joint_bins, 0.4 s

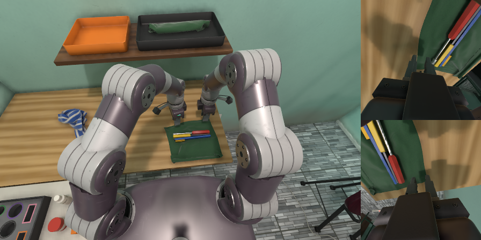R joints -2 21 31 93 0 35 -88, 451 -174 817, 1 0 -100, 100 0 1, 23. L joints -30 30 25 83 0 43 -48, 440 -29 818, -1 0 -100, -98 -22 0, 23. Torso joints 596. Base. Head -6 56. Camera 13 -8 1460, 55 -5 -83, -10 -100 0

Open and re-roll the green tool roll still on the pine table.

128 136 133 126 128 117 127 64 128 134 133 127 128 118 132 62 128 128 128 128 128 128
